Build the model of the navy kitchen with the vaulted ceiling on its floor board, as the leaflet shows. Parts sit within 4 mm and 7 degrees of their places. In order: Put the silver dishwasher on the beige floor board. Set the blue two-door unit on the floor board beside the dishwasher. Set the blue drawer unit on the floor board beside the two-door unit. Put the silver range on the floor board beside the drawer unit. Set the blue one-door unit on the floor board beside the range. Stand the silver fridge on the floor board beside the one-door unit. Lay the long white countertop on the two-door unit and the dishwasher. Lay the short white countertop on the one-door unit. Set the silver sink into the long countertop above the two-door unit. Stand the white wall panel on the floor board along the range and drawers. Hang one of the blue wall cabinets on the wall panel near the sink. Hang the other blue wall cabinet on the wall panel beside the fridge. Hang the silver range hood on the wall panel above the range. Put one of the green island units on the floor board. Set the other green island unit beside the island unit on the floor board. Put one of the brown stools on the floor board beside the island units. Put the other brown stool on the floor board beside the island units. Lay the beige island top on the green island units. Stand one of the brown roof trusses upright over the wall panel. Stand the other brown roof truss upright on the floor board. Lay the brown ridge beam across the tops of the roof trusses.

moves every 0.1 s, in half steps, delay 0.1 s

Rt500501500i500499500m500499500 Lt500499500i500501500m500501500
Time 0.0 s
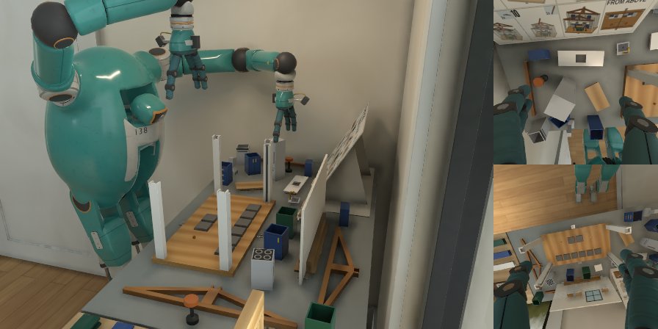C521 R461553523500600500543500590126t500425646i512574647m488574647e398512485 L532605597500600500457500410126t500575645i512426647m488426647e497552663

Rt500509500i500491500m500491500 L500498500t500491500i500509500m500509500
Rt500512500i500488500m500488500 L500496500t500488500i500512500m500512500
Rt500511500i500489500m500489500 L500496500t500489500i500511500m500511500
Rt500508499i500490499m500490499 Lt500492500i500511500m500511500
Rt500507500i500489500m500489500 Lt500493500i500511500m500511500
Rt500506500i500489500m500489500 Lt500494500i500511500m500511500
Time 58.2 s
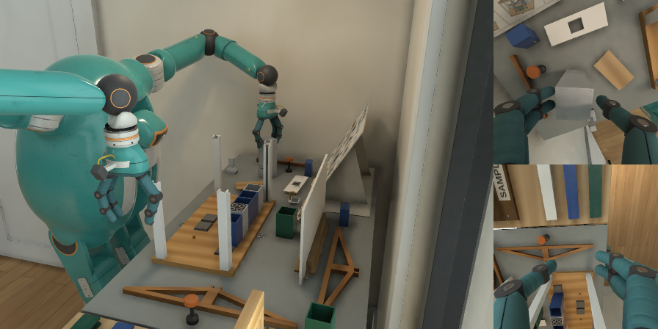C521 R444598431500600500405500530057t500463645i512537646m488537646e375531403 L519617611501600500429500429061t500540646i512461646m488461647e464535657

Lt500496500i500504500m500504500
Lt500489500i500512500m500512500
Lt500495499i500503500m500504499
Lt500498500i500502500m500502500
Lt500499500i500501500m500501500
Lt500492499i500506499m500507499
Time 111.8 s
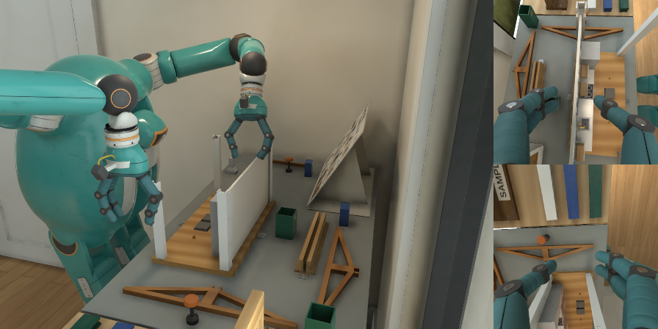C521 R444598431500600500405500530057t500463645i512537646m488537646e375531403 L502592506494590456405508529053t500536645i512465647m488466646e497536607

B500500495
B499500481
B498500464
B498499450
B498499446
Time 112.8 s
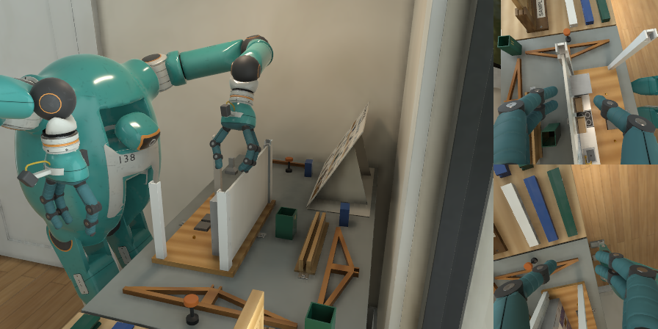C521 R419598423500600500413500549057t500463645i512537646m488537646e346531410 L492592486485590459412508548053t500536645i512465647m488466646e508536584

hold
hold
hold
L517498510500486498500
L540498520500470498500
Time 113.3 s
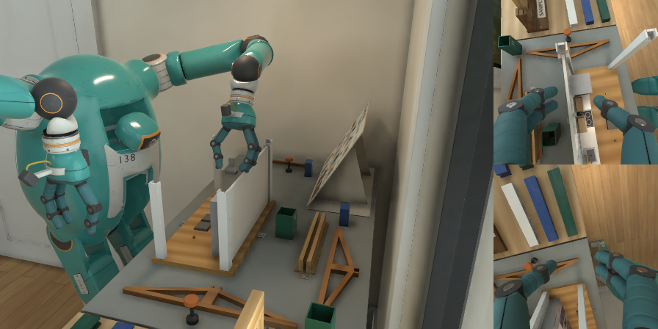C521 R420598423500600500413500549057t500463645i512537646m488537646e346531410 L492592486486590458412508547053t500536645i512465647m488466646e507536586

L562498528502454498500
L573502533504444496500
L581502538504436496500
L586502541504432496500
L591502539506430499500e493480511
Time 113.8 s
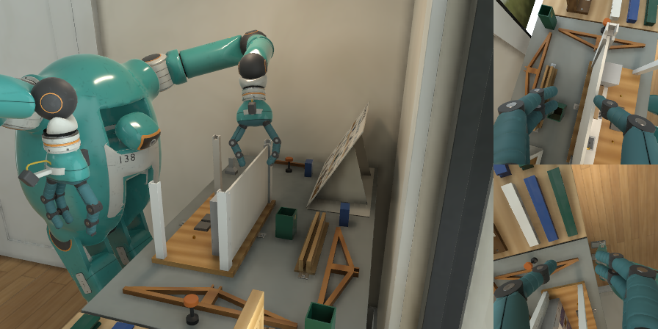C521 R420598423500600500413500549057t500463645i512537646m488537646e346531410 L512592495509591459400509499053t500536645i512465647m488466646e506532594

L591502539506430499500
L593502539506430499500
L593506539506428499500
L593504537506428499500
L593504537506428501500
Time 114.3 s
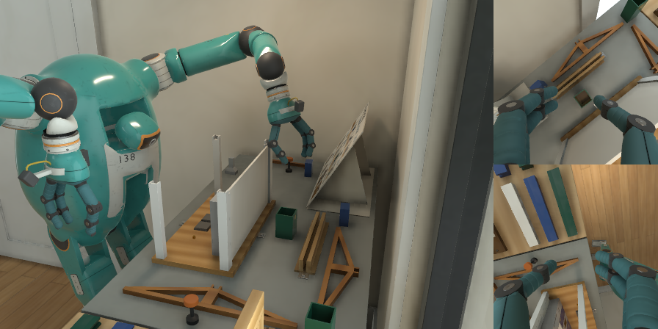C521 R420598423500600500413500549057t500463645i512537646m488537646e347531410 L537593506531592478422512438053t500536645i512465647m488466646e506530591

L595504537506430503500
L595504537506430503500
L587506535504436500500
L575506532504444500500
L560506524504456502500
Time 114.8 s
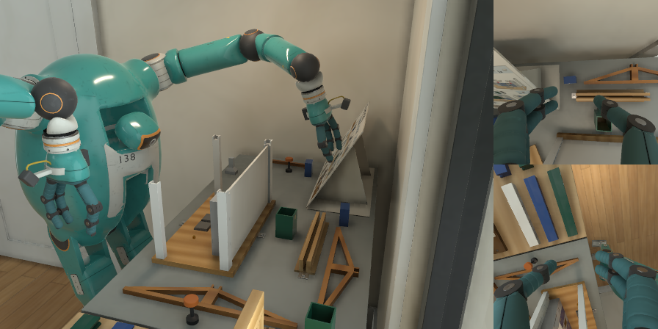C521 R420598423500600500413500549057t500463645i512537646m488537646e346531410 L562594517535594504474514405053t500536645i512465647m488466646e506533579

L541508516502470500500
L521508510500484500500
L510504505500492500500
hold
hold
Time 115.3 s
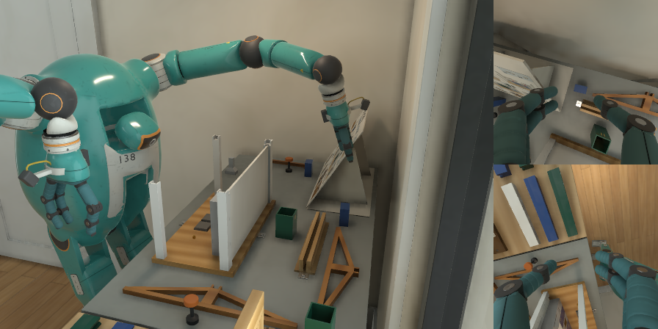C521 R420598423500600500413500549057t500463645i512537646m488537646e346531410 L569595520532594512494514401053t500536645i512465647m488466646e506536573

hold
hold
hold
L502502500
hold
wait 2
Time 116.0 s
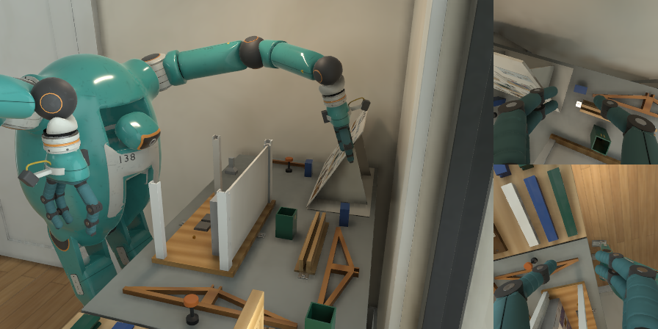C521 R420598423500600500413500549057t500463645i512537646m488537646e346531410 L570596520532594512494515401053t500536645i512465647m488466646e506536573

L500530500
L498564502
L498596502
L500608502498500498500e508544501
L498616502
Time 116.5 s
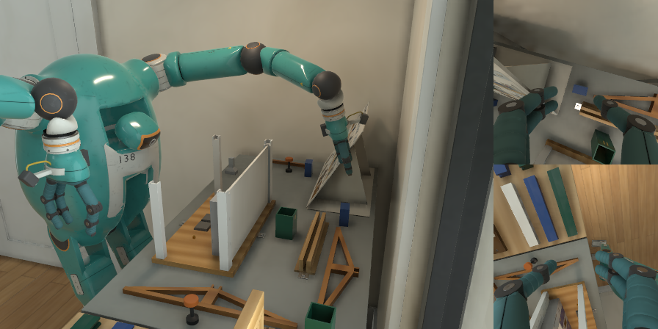C521 R420598423500600500413500549057t500463645i512537646m488537646e346531410 L570611520532594512494515401053t500536645i512465647m488466646e508544573

L498610502
L500596502
L498582502
L500560502
L500542500
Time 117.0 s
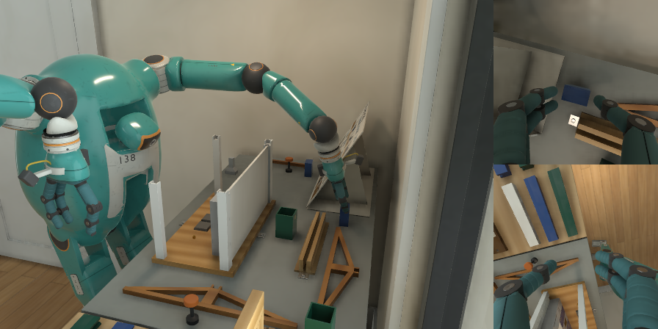C521 R420598423500600500413500549057t500463645i512537646m488537646e346531410 L569637521533594511494514401053t500536645i512465647m488466646e508558570

L500522500
hold
hold
hold
Lt500495500i500505500m500505500
hold
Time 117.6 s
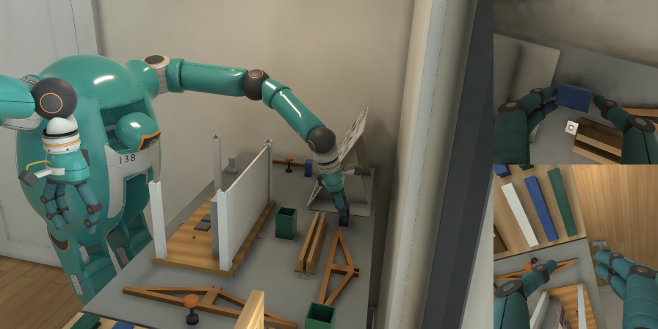C521 R420598423500600500413500549057t500463645i512537646m488537646e346531410 L569641521533594511494514401052t500535645i512466647m488466646e507560570

Lt500495500i500505500
Lt500495500i500505500m500504500
Lt500495500i500505500m500504500
Lt500499500i500501500m500500501
Lt500494499i500505499m500503500
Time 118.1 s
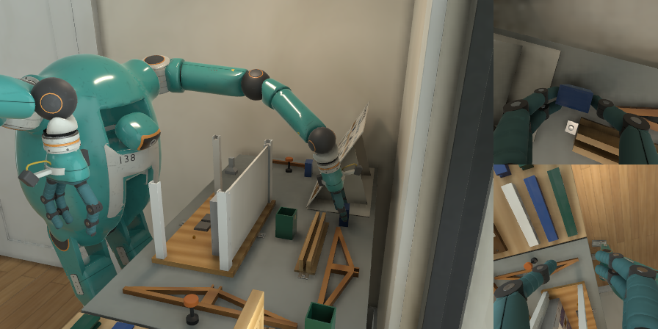C521 R420598423500600500413500549057t500463645i512537646m488537646e346531410 L569641521533594511494514401041t500529646i512471647m488472646e507560570

Lt500488496i500510497m500508498
Lt500484495i500513497m500511497
Lt500487496
L500486500t500487496i500517496m500505499
L500460500t500488497i500514497m500501500
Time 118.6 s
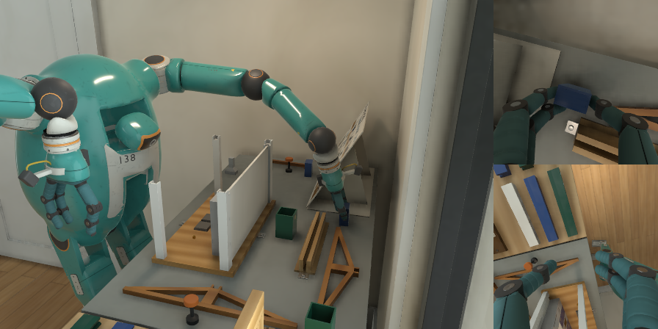C521 R420598423500600500413500549057t500463645i512537646m488537646e346531410 L569640521533594511494514401033t500526645i512470647m488480644e507559570

L500430500t500490498i500513498m500499501
L500406500t500491498i500512498m500498501
L498388500t500493499i500511498m500497501
L492380501t500495499i500510498m500497501
L471384507t500497499i500509498m500496501
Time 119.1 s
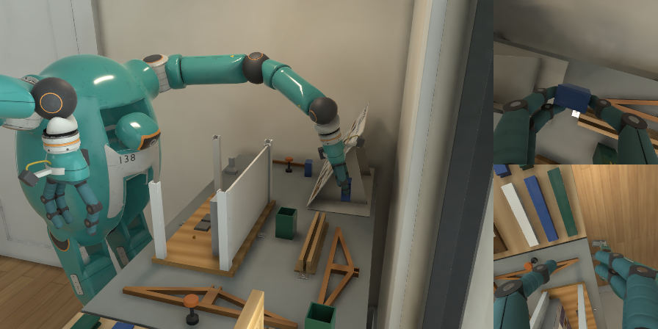C521 R420598423500600500413500549057t500463645i512537646m488537646e346531410 L569615521533594511494514401035t500526645i512469647m488478646e508544575

L440400516500502500500t500498499i500508498
L413422524i500507498m500497500e488430565
L397440528502502500500i500509498m500499500
L387452529502504502500t500493498i500510498m500503499
L382462531t500490498i500511498m500506499
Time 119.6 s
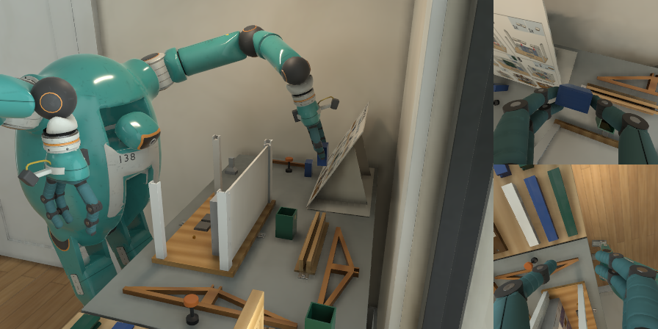C521 R420598423500600500413500549057t500463645i512537646m488537646e346531410 L546594527534594510491514401037t500528645i512471647m488475646e505527592

L382462531502502502500t500489497i500512498
L383464529502502502500i500512497
L381474528502504502500t500491498i500511498m500501500e481466532
L380490530t500493498i500509498m500498500
L399520528502502502500t500495499m500497501
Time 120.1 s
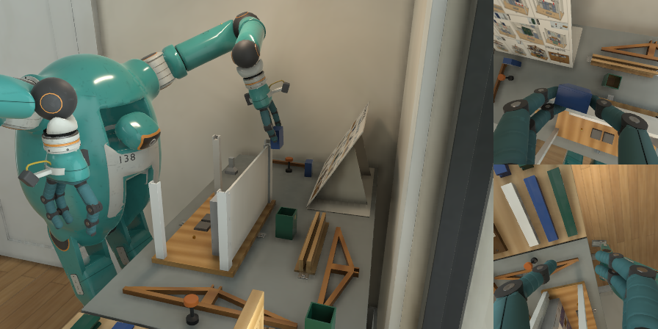C521 R420598423500600500413500549057t500463645i512537646m488537646e347531410 L514586535534594510488515402034t500526645i512470647m488479645e500518603

L434554518t500496499i500508499m500496501
L467572507i500507499
L488566503t500497499m500499500
L498546500m500501499
L500524498t500496499i500510498m500504499
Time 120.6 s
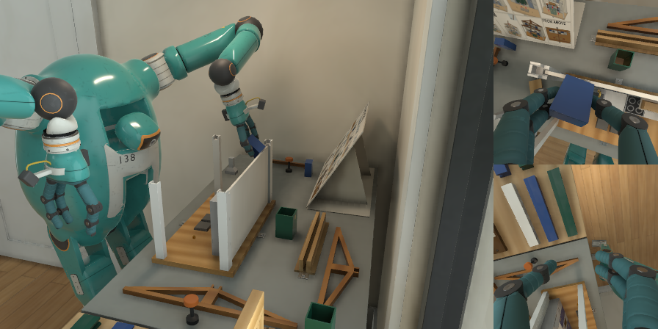C521 R420598423500600500413500549057t500463645i512537646m488537646e347531410 L504601538533594510488515402037t500527645i512470647m488475646e503524601

L500508498t500494499i500511498m500505499
Lt500493499m500505499
L502502500
Li500509498
Lt500494498i500508498m500502499
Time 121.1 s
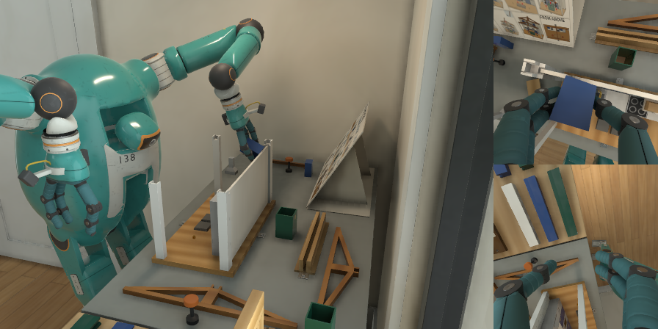C521 R420598423500600500413500549057t500463645i512537646m488537646e346531410 L504602538533594510488515402036t500527646i512471647m488476646e503524601

Lt500495499m500501500
Lt500496499i500507499
Lt500495499i500508499m500502500
Li500508498m500503499
L500500500
L496496502e496490500
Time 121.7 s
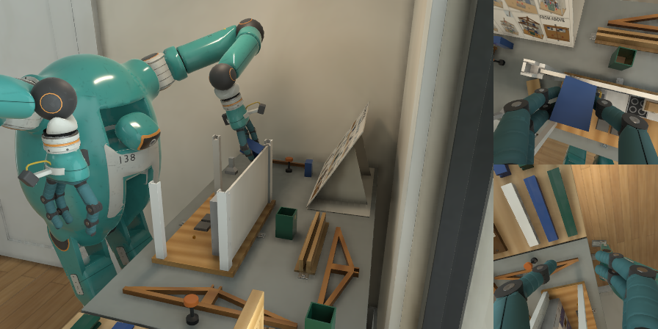C521 R420598423500600500413500549057t500463645i512537646m488537646e346531410 L504602538533594510488515402036t500527645i512471647m488476646e503524601

L488488503
L479478506t500494499
L481472510502498502500m500501500
L495464514501492506500
L504468522503482512500m500500501
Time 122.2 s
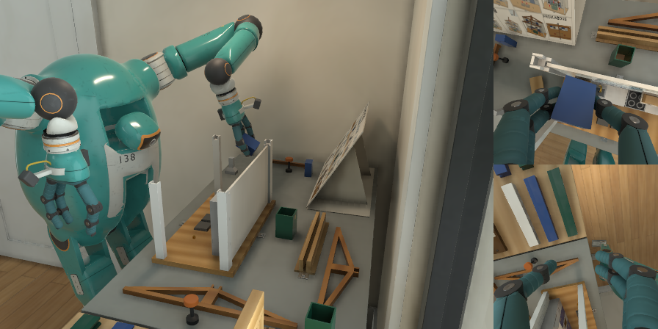C521 R420598423500600500413500549057t500463645i512537646m488537646e346531410 L501597539532594511489515402036t500527646i512472647m488477645e501520603

L510476537504470519500i500507499
L513484548506464523500t500495499m500499500
L513490552503462526500t500496499i500506499
L513492552501460526500i500506499m500499500
L515496552499460526500t500497499i500505499m500499500
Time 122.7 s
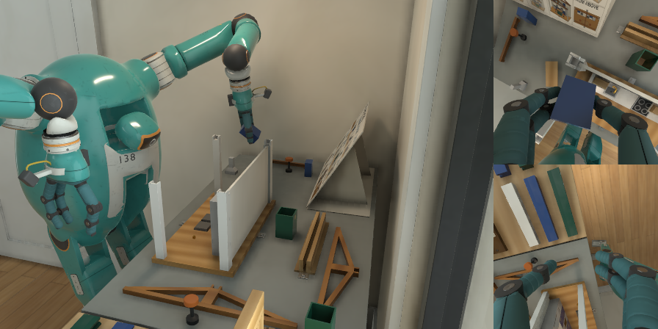C521 R420598423500600500413500549057t500463645i512537646m488537646e346531410 L503591551508598520515518403037t500527646i512471647m488476646e498521615

L515500554497460526500i500506499
L513504554496460524500t500496499
L513512552494462523500t500494499i500508499m500501500
L513520554491460525500t500493498i500508498m500502499
L513526554490460523500
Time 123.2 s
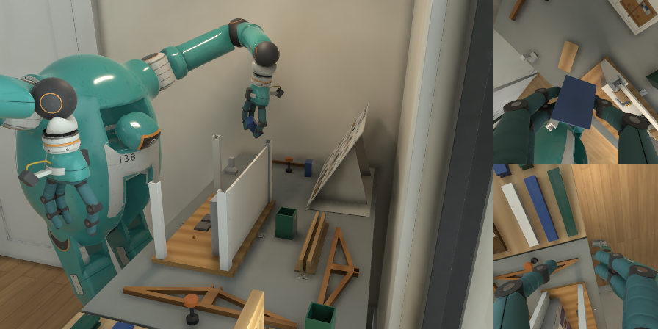C521 R420598423500600500413500549057t500463645i512537646m488537646e346531410 L506593565478597513545521413037t500527646i512471647m488476646e492526629

L513530556488460521500
L513534556486462521500
L513536556484462521500i500509498
L513538556484460519500i500510498m500501500
L511540555482460518500
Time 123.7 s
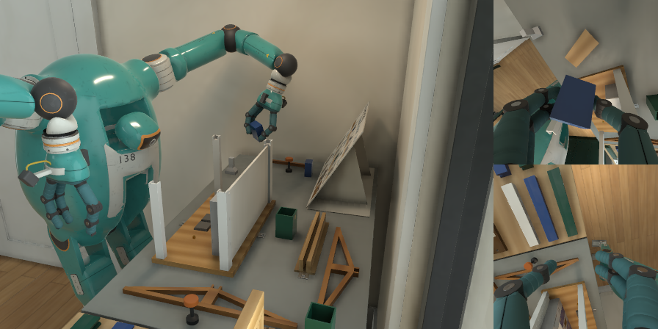C521 R420598423500600500413500549057t500463645i512537646m488537646e346531410 L509602580458590488569523432036t500527645i512471647m488477645e484531642

L511540555480460516500
L511542555479460514500
L509548555479462514500
L509552555477462512500
L509560553477460510500i500508498m500500501
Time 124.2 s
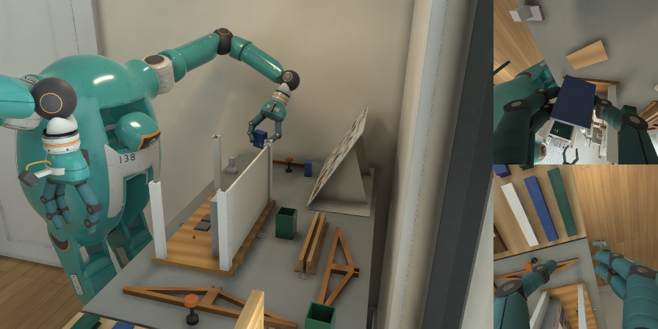C521 R420598423500600500413500549057t500463645i512537646m488537646e346531410 L512614594456578455587524456036t500527645i512471647m488477645e477535649

L509570553477462508500
L506582543481470504500
L504590524490482501500t500495499m500501500e534534481
L501582508496492500500i500507499
L502566500m500500499
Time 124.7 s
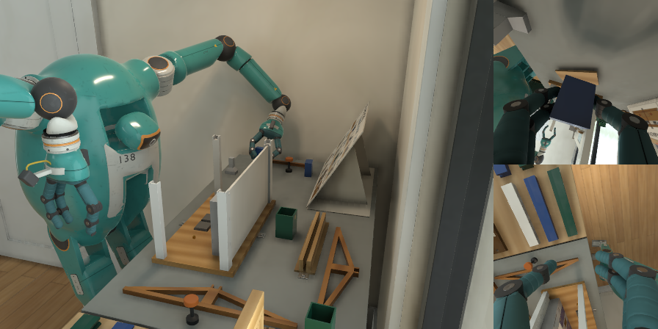C521 R420598423500600500413500549057t500463645i512537646m488537646e347531410 L514635605467567433594523476036t500527645i512471647m488477646e482543647

L500542500t500496499
L500520500i500506499m500499500
L500506500i500507498
L500502500t500495499i500508498
Lm500501500
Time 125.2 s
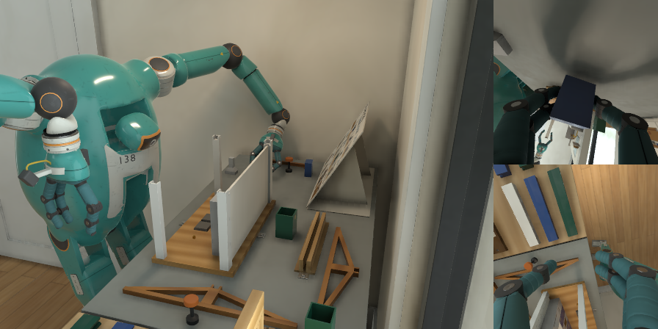C521 R420598423500600500413500549057t500463645i512537646m488537646e346531410 L514643605468567433595522477036t500527645i512471647m488476646e485546645

Lt500494499
L500500500500500502500
hold
Lt500495499i500507499
Lt500496499m500499500
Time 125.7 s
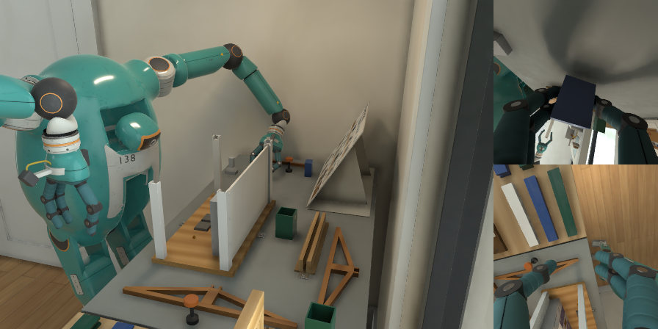C521 R420598423500600500413500549057t500463645i512537646m488537646e346531410 L514643605467567433594523477036t500527646i512471647m488477646e485547645

Li500506499
Lt500497499
Li500506499m500499500
L498500500t500496499
Lt500495499i500507499m500501500
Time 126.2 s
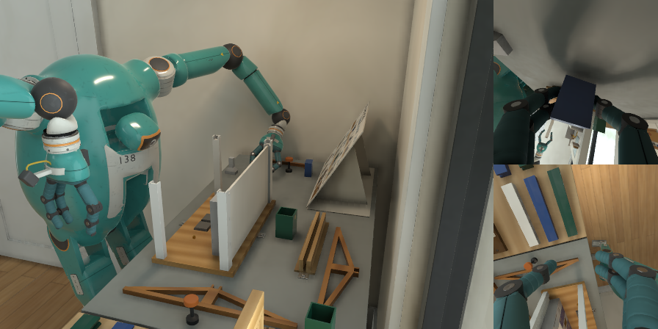C521 R420598423500600500413500549057t500463645i512537646m488537646e346531410 L514643604467567433594523477037t500528646i512471647m488476646e485547645

Lt500494498i500508498
Lt500493498i500509498m500502499
hold
Lt500494499i500508499m500501500
L498504498504500496500i500508498
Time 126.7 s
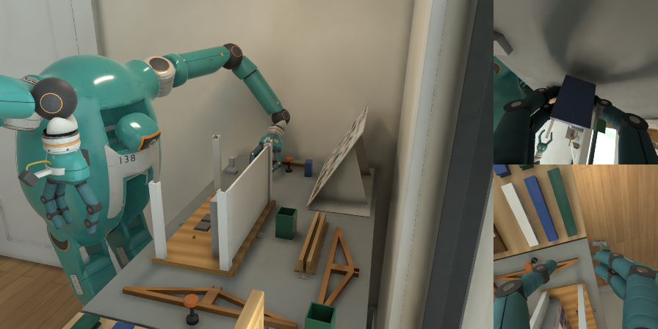C521 R420598423500600500413500549057t500463645i512537646m488537646e346531410 L514643604467567433594523477036t500527645i512471647m488477645e485546645

L498510498507500493500
L498514498509500491500
L498512498509500493500t500495499i500507499
L498510498t500496499m500499500
L500508500i500506499
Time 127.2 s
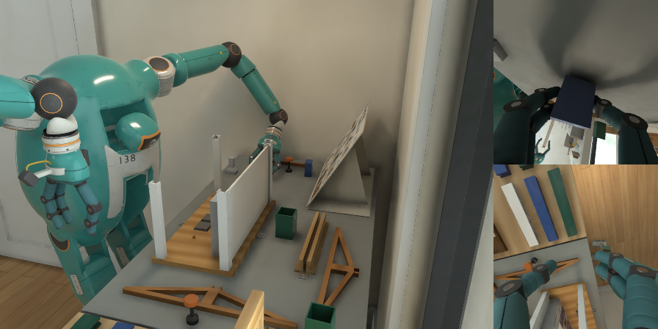C521 R420598423500600500413500549057t500463645i512537646m488537646e346531410 L514646604471572437596519478036t500527646i512471647m488477646e484545646

Lt500497499
L500502500i500506499m500499500
Lt500496499
Lt500495499i500508498m500501500
Lt500496499i500506499
Lt500499500i500502500m500501500
L500500500t500501500i500499500m500499500
Lt500502500i500498500m500497500
Lt500504500i500496500m500496500
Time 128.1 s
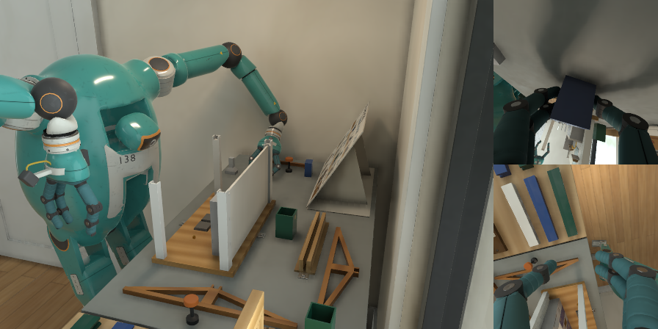C521 R420598423500600500413500549057t500463645i512537646m488537646e346531410 L514647604471572437596519478039t500529646i512470647m488475646e484545645

Lt500505500i500495500m500495500
Lt500512500i500489500m500487500
Lt500510500i500492500
Lm500490501
hold
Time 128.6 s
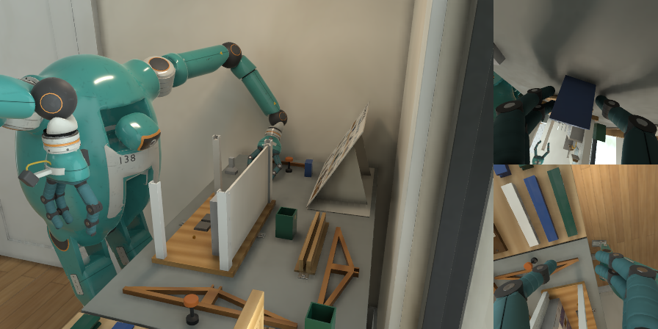C521 R420598423500600500413500549057t500463645i512537646m488537646e346531410 L514647604471572437596519478062t500540646i512460647m488462646e484545645

Lm500498500
hold
L500498500
hold
L500498500
L500496500
L500492500
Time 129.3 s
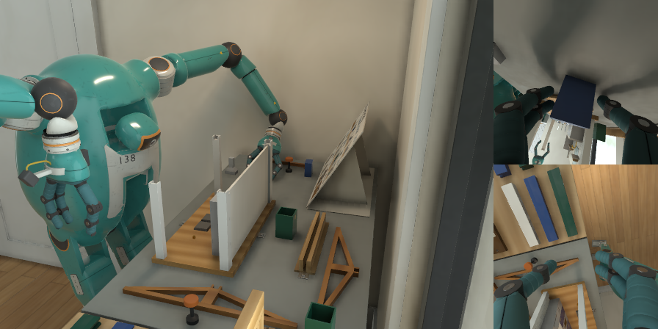C521 R420598423500600500413500549057t500463645i512537646m488537646e346531410 L514646604471572437596519478064t500541646i512460647m488461647e484545646

L500472500
L500452500502502498500
L498446500515504493500
L498450496527504487500
L496462496538504482500
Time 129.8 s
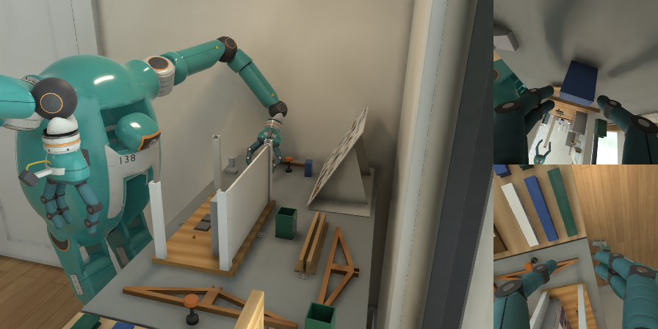C521 R420598423500600500413500549057t500463645i512537646m488537646e346531410 L513636604473578443596518478064t500541646i512460647m488461647e476537650

L496476496544504478500
L498482496547506474500
L498484496547506474500
L498486498542504478500
L500486498536504479500
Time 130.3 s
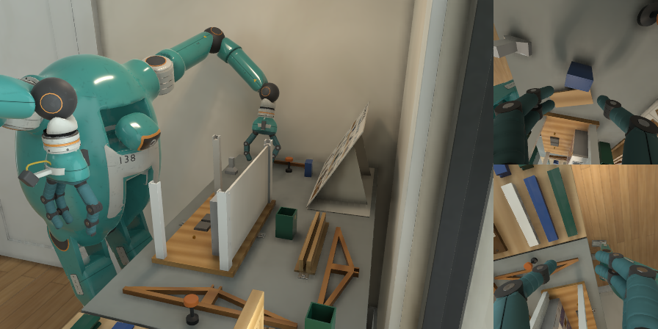C521 R420598423500600500413500549057t500463645i512537646m488537646e346531410 L513630604491598480598505479064t500541646i512460647m488461646e469532654

L502486500528502483500
L500486500519502488500
L500492500513502495500
L500498500506500499500
L500500500
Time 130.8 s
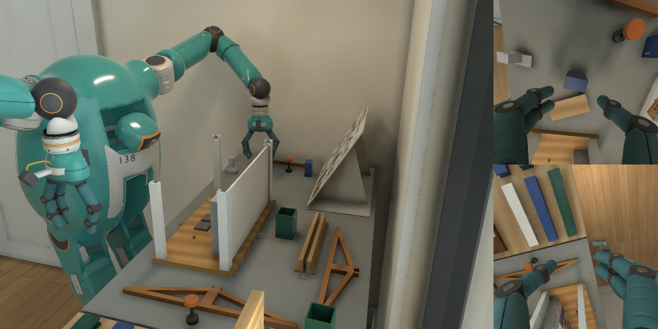C521 R420598423500600500413500549057t500463645i512537646m488537646e346531410 L513627604502600500597498477064t500541646i512460647m488461646e469532653

hold
hold
L498520502500498500500t500497500i500504500m500503500
L500538502502496500500t500496500i500503500
L500546500502496500500t500497500
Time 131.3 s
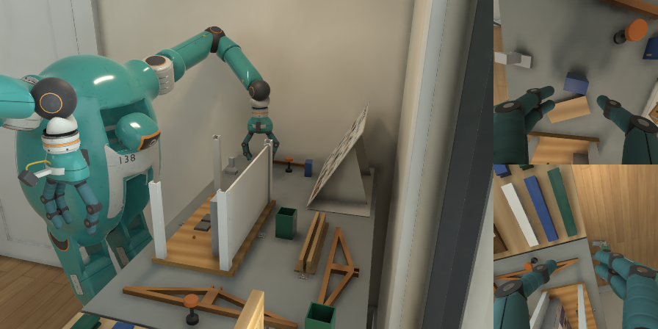C521 R420598423500600500413500549057t500463645i512537646m488537646e346531410 L513631604502600501598498479060t500539646i512462647m488462647e471533652

L500544500500496500500t500495499i500504499m500504500
L500536502t500499500i500501500m500501500
L500524502
L500514500t500502500m500499500
Lt500501500
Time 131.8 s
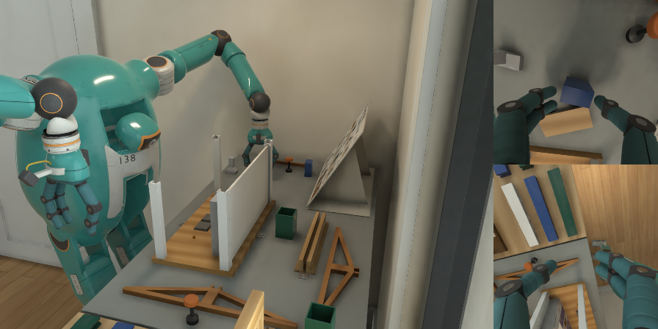C521 R420598423500600500413500549057t500463645i512537646m488537646e346531410 L513640604502600501598498480056t500537645i512463647m488464647e475535650

L500500500
hold
Lt500496500i500504500m500504500
Lt500489500i500512500m500511500
Lt500496499i500504499m500503499
Lt500498500i500503499m500502500
Lt500499500i500502500m500501500
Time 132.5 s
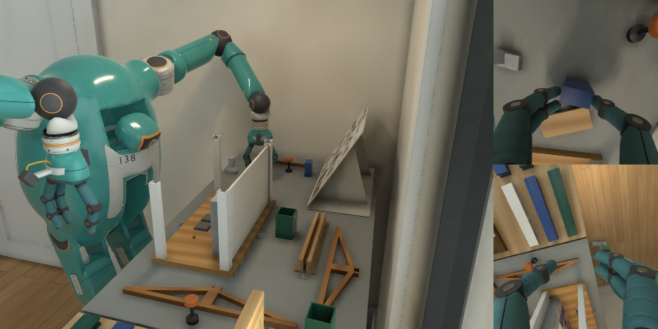C521 R420598423500600500413500549057t500463645i512537646m488537646e346531410 L513640604502600501598498480045t500531645i512470646m488469646e475535650

Lt500492499i500507499m500506499
Lt500497500i500503500m500503500
Li500501500m500500501
Lt500495499i500506499m500503500
Lt500488497i500511498m500508498
L500496500t500484496i500513497m500511497
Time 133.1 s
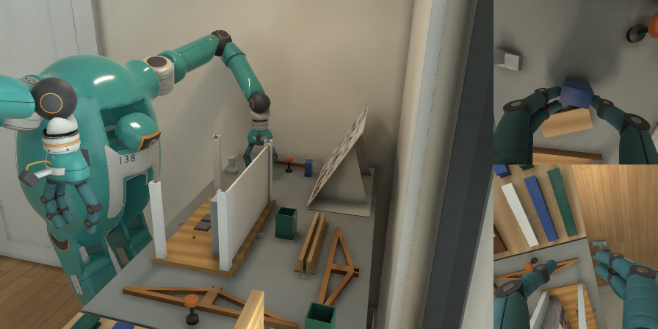C521 R420598423500600500413500549057t500463645i512537646m488537646e346531410 L513640604502600501598498480039t500528645i512472647m488473646e475535650

L500474500t500486496
L500448500t500486496i500517496m500507499
L500420498500502500500t500490497i500515497m500503500
L501400492500504500500t500492498i500514497m500499501
L497390474500518500500t500495499i500512497m500496501
